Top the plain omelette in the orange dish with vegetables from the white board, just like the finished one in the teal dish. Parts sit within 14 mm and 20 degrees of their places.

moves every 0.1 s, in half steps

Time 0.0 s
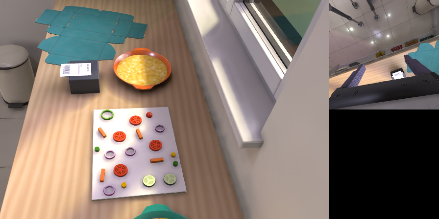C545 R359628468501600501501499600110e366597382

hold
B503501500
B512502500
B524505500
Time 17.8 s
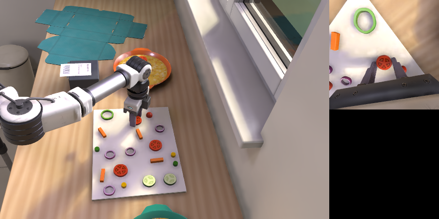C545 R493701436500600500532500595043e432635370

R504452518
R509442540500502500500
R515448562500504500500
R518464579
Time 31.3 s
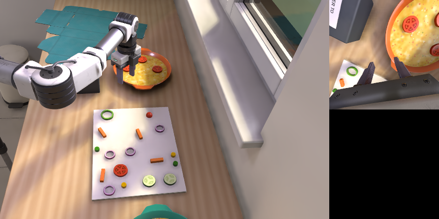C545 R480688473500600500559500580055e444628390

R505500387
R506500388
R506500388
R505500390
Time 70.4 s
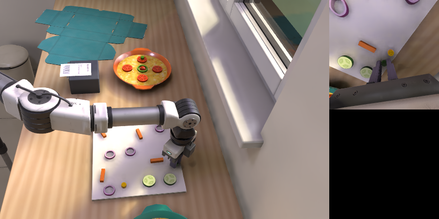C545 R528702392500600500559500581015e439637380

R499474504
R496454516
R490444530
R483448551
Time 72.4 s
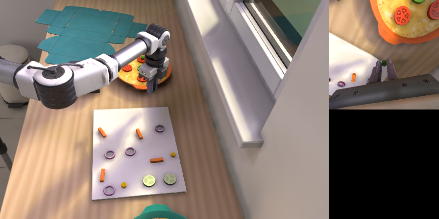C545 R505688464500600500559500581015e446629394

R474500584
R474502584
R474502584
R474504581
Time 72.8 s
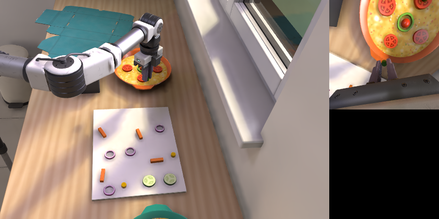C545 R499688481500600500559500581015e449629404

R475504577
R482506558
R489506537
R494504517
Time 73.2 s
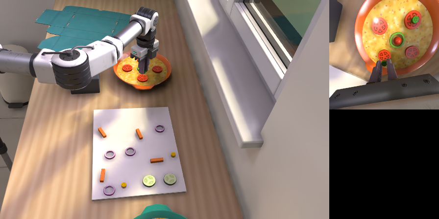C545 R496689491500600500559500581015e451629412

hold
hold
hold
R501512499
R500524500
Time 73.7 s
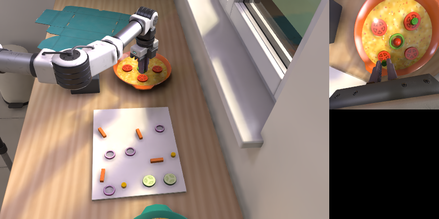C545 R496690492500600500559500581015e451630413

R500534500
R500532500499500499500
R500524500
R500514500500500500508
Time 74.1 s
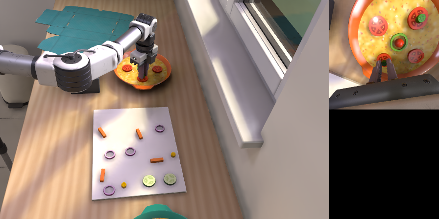C545 R496696492500600500559500581015e451633413

R500508500
hold
hold
hold
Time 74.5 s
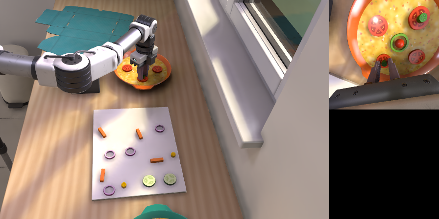C545 R496697492500600500559500581023e451633413

hold
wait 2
R500484500
R503468494
R512456465
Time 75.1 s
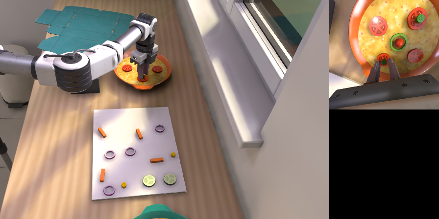C545 R496694492500600500559500581023e451632413

R523458428500498500504
R533468401500496500500
R534484391
R536494389500496500500
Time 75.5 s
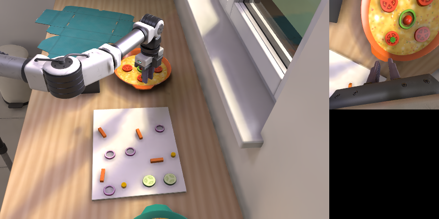C545 R502688474500600500558500582027e448628401

R537498388500496500500
R537500388500496500500
R536500387
R536500387499496501500
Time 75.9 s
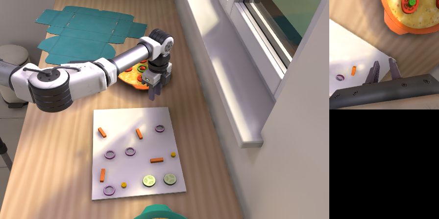C545 R509688451500600501556499583027e444628389

R536500387
R537500388500496500500
R537500388
R537502388500496500500
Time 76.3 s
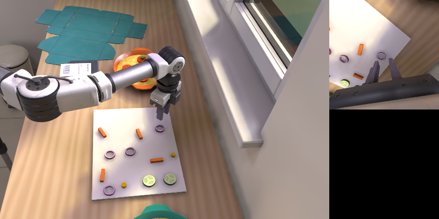C545 R517688428500600500554500584027e440629381

R537506388499496499500
R536514392499496499500
R533522401
R523526428500498500500
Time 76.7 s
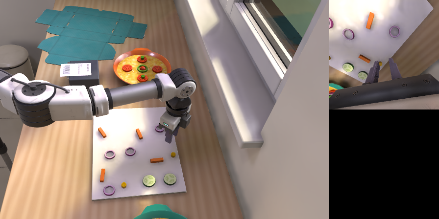C545 R525690406500600500552500586027e438630379

R514524457
R507514482
hold
hold
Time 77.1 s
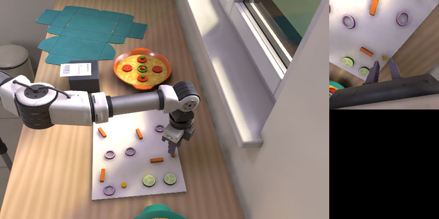C545 R527694400500600500551500586027e439632380

hold
hold
R500514500
R501528501500500500497
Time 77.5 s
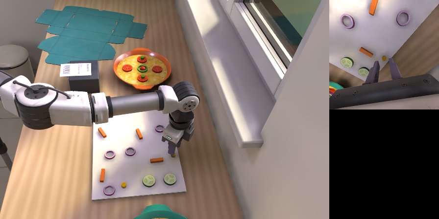C545 R527695400500600500551500586027e439633379

R500536503
R499532501
R499524499500500500497
R500516500
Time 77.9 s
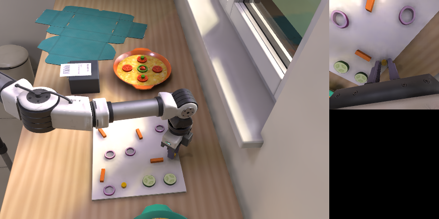C545 R527701401500600500551500586021e439636380

R501508501500500500497
hold
R500500500500500500497
hold
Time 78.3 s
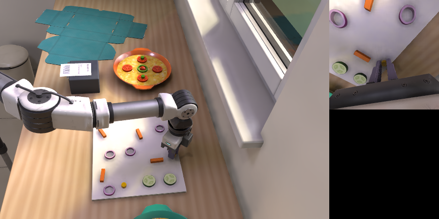C545 R527702401500600500551500586015e439636380

R500500500500500500497
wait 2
R500488500500500500496
R499474501500500500509
R497454511
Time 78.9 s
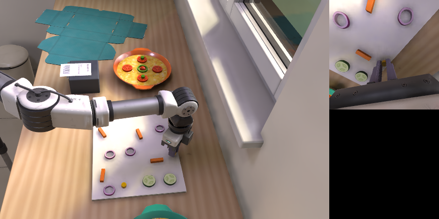C545 R526698401500600500551500586014e439635380

R495444528500498500500
R493448552
R491462569500498500509e509486514
R489478579500498500509e509494517
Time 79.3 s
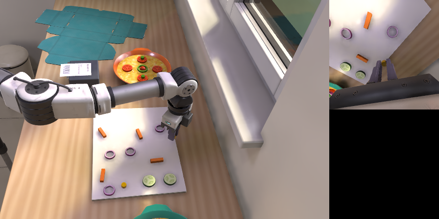C545 R525689412500600500550500587015e439630381

R488488584500496500509e513498521
R489494585500496500509
R489498585
R488502584501498501509
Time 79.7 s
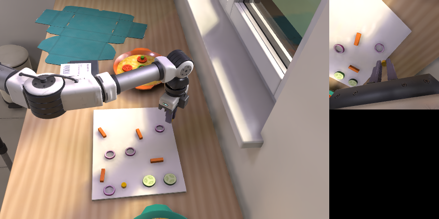C545 R522688429500600500548500588015e442630386

R487500585
R487500585500498500500
R488500586
R489500585500498500509
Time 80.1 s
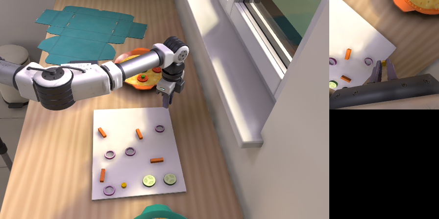C545 R520688447500600500547500588015e446630393

R488500584
R488500584500498500500
R488500584501496499500
R489500585
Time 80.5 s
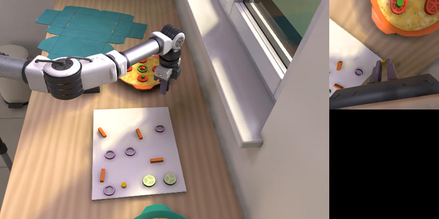C545 R517688464500600500545500589015e449629403

R489500585500498500500
R488500586500498500500
R487500585500498500500
R488500584
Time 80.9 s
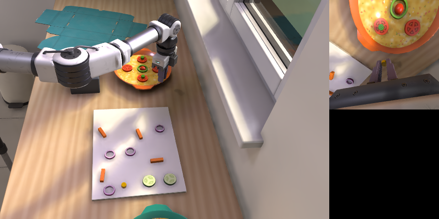C545 R514688481500600500544500590015e451629414

R488500584500498500500
R489500585501496499500
R488502584
R489504582500498500500
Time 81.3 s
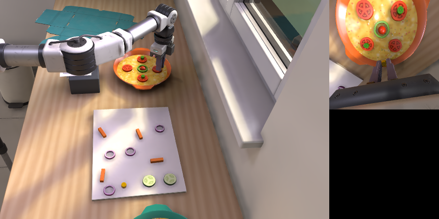C545 R512688498500600500542500591015e452630428

R488506578500498500500
R491506558
R495504537
R499502516
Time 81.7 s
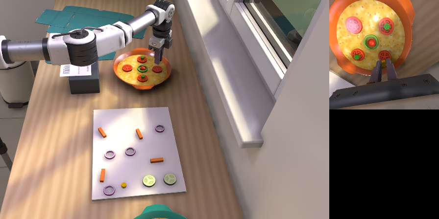C545 R510689509500600500542500591015e452630439

hold
R500500500
hold
R500502500
R500514500
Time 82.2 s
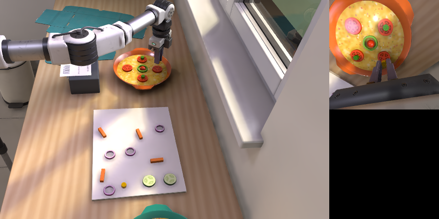C545 R510690509500600500542500591015e452631440

R501526499
R501534499
R501534499
R501526499
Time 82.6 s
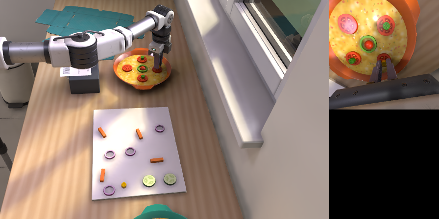C545 R510696509500600500542500591015e452634440

R500516500500500500510
R500508500500500500509
hold
hold
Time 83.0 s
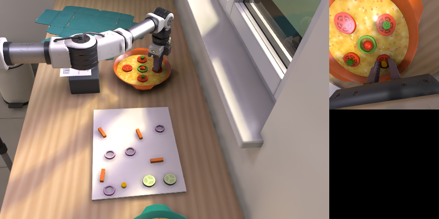C545 R511698509500600500542500591024e452635440

hold
R500498500
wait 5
R500486500
R500470494
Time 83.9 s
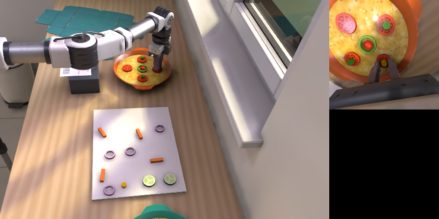C545 R511696509500600500542500591024e452634440

R495458465500498500500
R488458429500498500504
R485470401500498500500
R483484391499498501500
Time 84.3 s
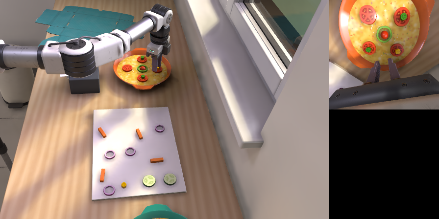C545 R508688494501600500540499591024e452630426

R483496386499498501500
R482498384
R482500384500498500500
R482500387500496503500e471504401
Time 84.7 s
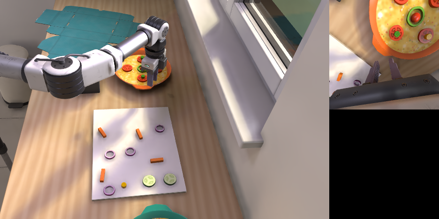C545 R505688471501600500539499592028e449628403

R482502387e465508404
R482502387499498501500
R482502387500498500500
R482502387
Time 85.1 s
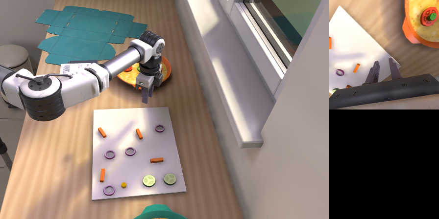C545 R501688448501600500537499593028e441629383

R482500387499498501500
R482500387499496501500
R482500387
R481500386
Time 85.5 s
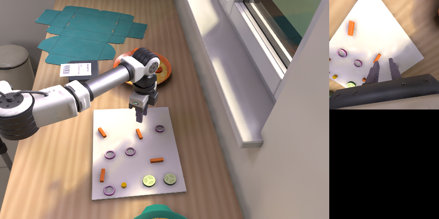C545 R498688425501600500535500594028e430629368

R482500387500498500500
R482500387
R482500387499498501500
R482500387499498501500
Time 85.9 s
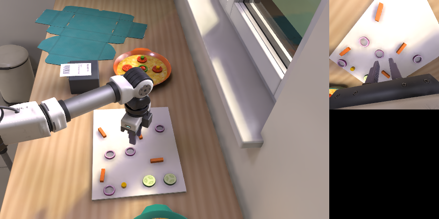C545 R494688401500600500534500594028e418629356

R482502387500496500500
R482506387
R482514390e453514471
R484522400499498501500e459520476
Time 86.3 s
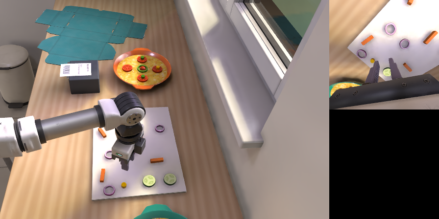C545 R491690379501600500533500595028e406630349

R488526427e473520485
R494520455e483508492
R496514482500500500500
hold
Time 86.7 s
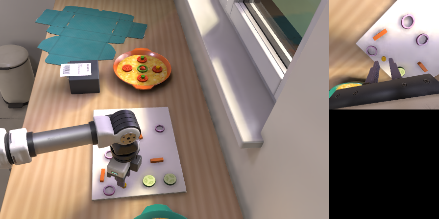C545 R490694370500600500532500595028e402633347

hold
hold
R503514500
R501528499500500500497
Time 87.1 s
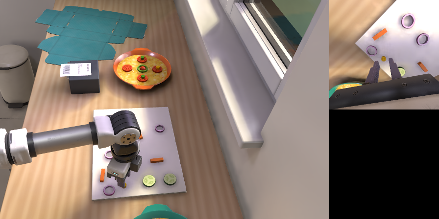C545 R490695370500600500532500595028e402633347

R500534497
R499532499
R500526500
R500516500500500500497
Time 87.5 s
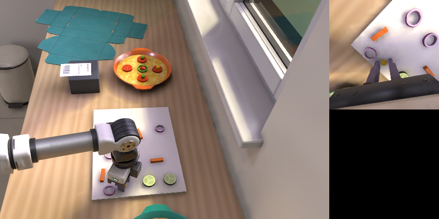C545 R490701370500600500532500595022e402636347

R500508500
R500502500500500500497
hold
R500500500500500500497
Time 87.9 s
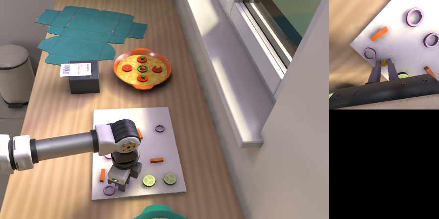C545 R490702370500600500532500595016e402637347

hold
hold
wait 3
R500488500
R500476503
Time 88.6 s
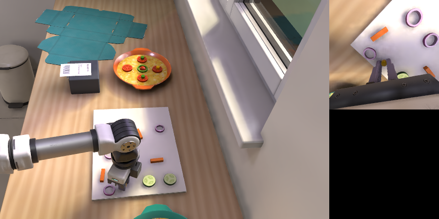C545 R490700370500600500532500595016e402636347

R500456514
R499444530
R496448552500502500500
R495462571
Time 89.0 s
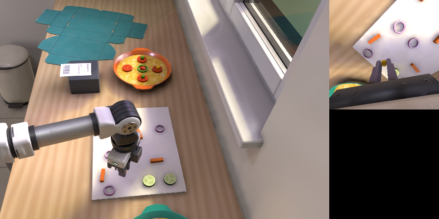C545 R489691378500600500533500595016e403631347

R495478582500502500500
R494488583
R495494585500502500500
R495498585
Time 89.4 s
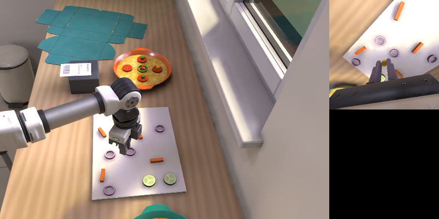C545 R488688395500600500534500594016e408629350

R494500586501502501500
R494502586
R494500586500502500500
R494500586
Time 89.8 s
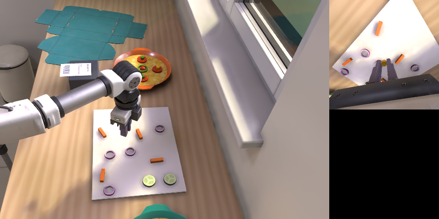C545 R486688413500600500535500594016e415628355

R495500585500502500500
R495500585e540504534
R494500586500502500500e543508536
R494500586e543506539
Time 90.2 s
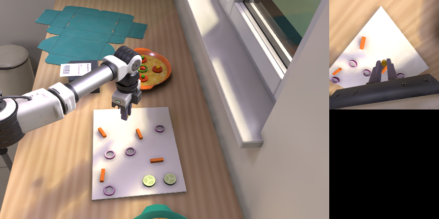C545 R485688430500600500536500593016e423629362

R494500586501502499500e541500541
R494502586
R495498585500502500500
R495500585
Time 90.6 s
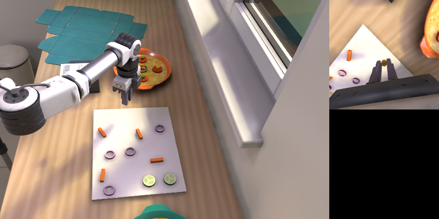C545 R484688447500600500537500593016e432628371

R495500585500502500500
R494500586
R494500586501502499500
R494500586
